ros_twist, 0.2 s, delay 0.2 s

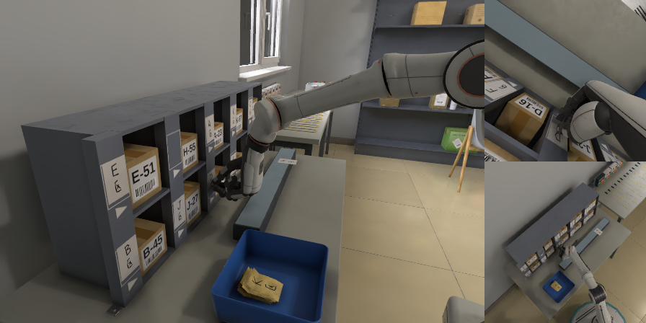R 807 -82 96, 87 14 -46, -45 -12 -88, 0, tips 21 55 177, 34 74 178, 9 74 178, -14 57 91, -30 55 83. Base. Camera 326 580 485, 48 -80 -36, -85 -52 1

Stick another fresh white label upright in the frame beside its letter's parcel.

twist: {linear: {x: 0.013, y: 0.005, z: 0.000}, angular: {x: 0.00, y: 0.00, z: 0.00}}
gripper: {position: 0.000}
thumb: {thumb_x: 0.000, thumb_y: 0.000, thumb_z: 0.000}
index: {index_x: 0.000, index_y: 0.000, index_z: 0.000}
middle: {middle_x: 0.000, middle_y: 0.000, middle_z: 0.000}
ring: {ring_x: 0.000, ring_y: 0.000, ring_z: 0.000}
little: {little_x: 0.000, little_y: 0.000, little_z: 0.000}
cmd_vel: {linear: {x: 0.000, y: 0.000}, angular: {z: 0.00}}
